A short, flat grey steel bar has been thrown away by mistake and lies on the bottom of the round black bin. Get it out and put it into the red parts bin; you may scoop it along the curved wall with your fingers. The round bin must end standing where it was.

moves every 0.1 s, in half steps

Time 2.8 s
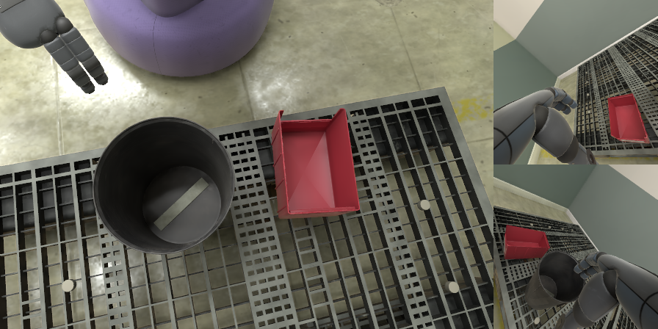C575 R451595310500600500563500423083t517489604i526592607m507592607e383561380 L546573343500600500436500577083t517511604i526408607m507408607e595524403

R500496502t500501500i500499500m500499500 L500498502
R500498498t500511501i500488500m500488500
R503502492
R508506481t500515501i500489500m500489500
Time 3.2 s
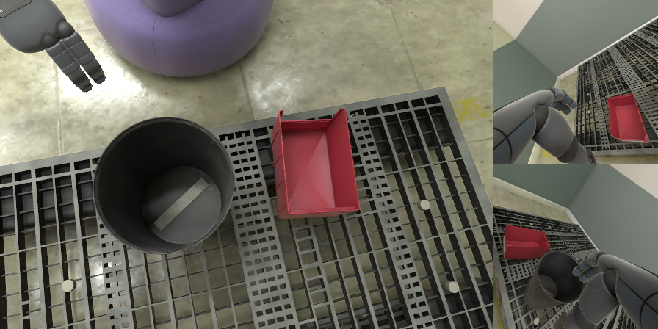C575 R452596309500600500563500423068t517499605i526582607m507582607e383561378 L546573343500600500436500577083t517511604i526408607m507408607e595524403

R513510469500498500500t500506500i500490500m500490500
R514514459t500506500i500495500m500495500
R516516455500498500500i500495500m500495500
R516516455t500506500m500499500
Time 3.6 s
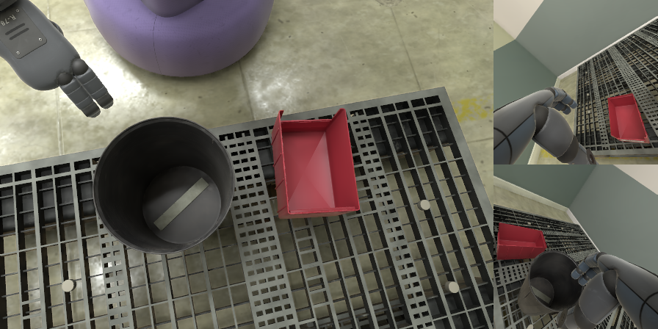C575 R455600299500600500564500423053t517506605i526575607m507575607e386563369 L546573343500600500436500577083t517511604i526408607m507408607e595525403

R514514457500498500500t500513499i500493499m500497499
R511510467t500505500i500497500m500498500
R508504479t500497500i500501500m500501500
R505500490i500502500m500502500
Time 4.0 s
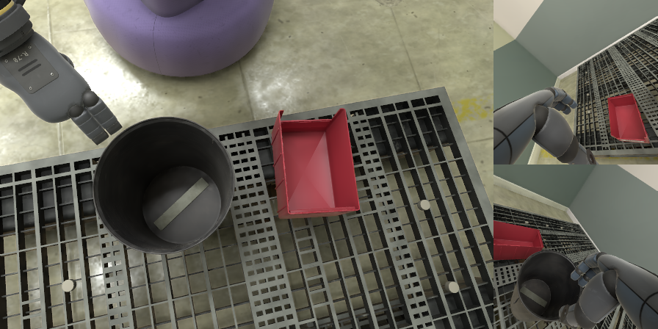C575 R457602293500600500565500424047t517510605i526573607m507573607e388565362 L546573343500600500436500577083t517511604i526408607m507408607e595525403

hold
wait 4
R500494504
hold
hold
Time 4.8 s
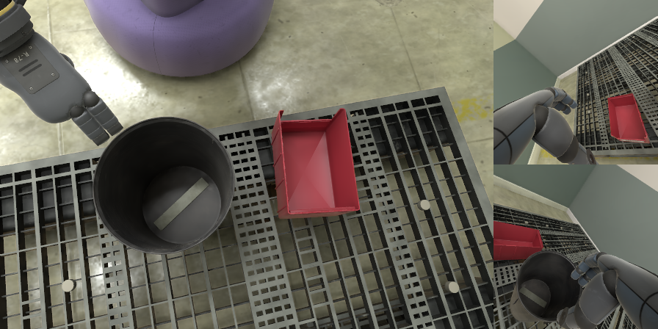C575 R457602293500600500565500424051t517507605i526574606m507574606e388565362 L546573343500600500436500577083t517511604i526408607m507408607e595525403

hold
R500504502 L500504502e500536504
R500518502500500502500e495508489 L502520500e495596508
R498536502e493516485 L504538500e489638509
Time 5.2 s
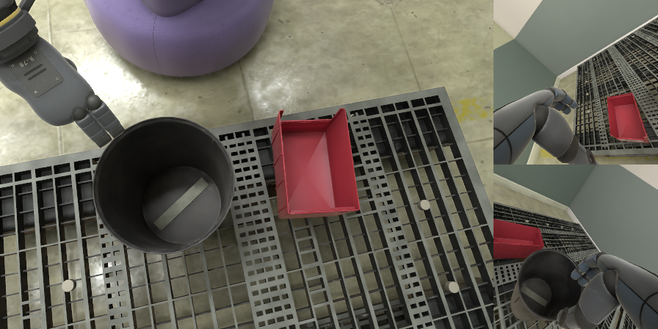C575 R457605293499600500565501424051t517507605i526574606m507574606e388565361 L546576343500600501436499577083t517511604i526408607m507408607e594534404

R498546502e495524489 L502548500e479648508
R500546502e497528492 L500546502500500500500e471642509
R500540502e499526492 L500540502e467628509
R500528502e497524492 L502528504498500500500e482588496
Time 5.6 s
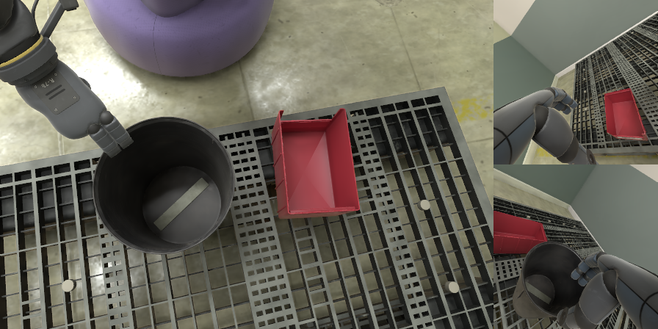C575 R457616293499600501565501424051t517507605i526574606m507574606e387571360 L546587343499600501436498577083t517511604i526408607m507408607e588564406

R500510500e495516491 L500510504e503536484
Re497506494 L500498502498500498500
L498494502
hold
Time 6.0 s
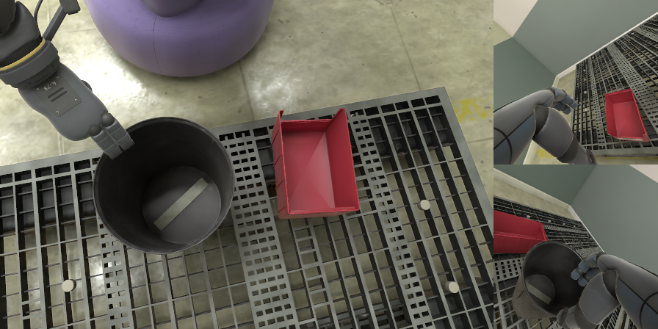C575 R457616293500600500565500424051t517507605i526574606m507574606e386572360 L546587343500600500436500577083t517511604i526408607m507408607e589569403

hold
R502500504496502498500
R503502508493504493500
R505510514487506491500
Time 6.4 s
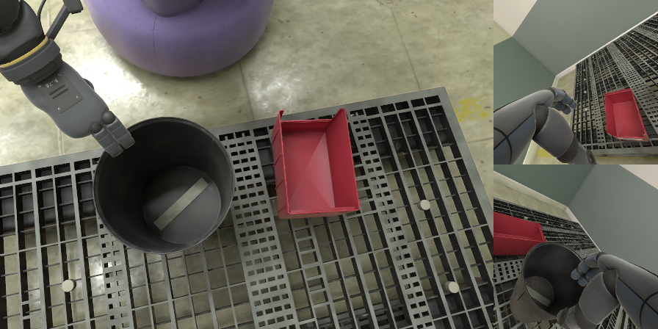C575 R457617294503600496563495423051t517507605i526574606m507574606e386573362 L546587343500600500436500577083t517511604i526408607m507408607e589569403

R508516521481510488500
R512518525475512484500
R516520528472514481500
R516522528472514481500
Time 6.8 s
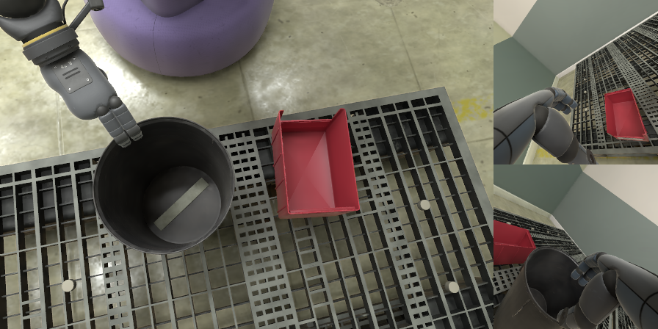C575 R460622298514596477554474420051t517507605i526574606m507574606e392581381 L546587343500600500436500577083t517511604i526408607m507408607e589569403

R514524527472514481500
R512530523474512481500
R512536521477510484500
R509544515483508488500
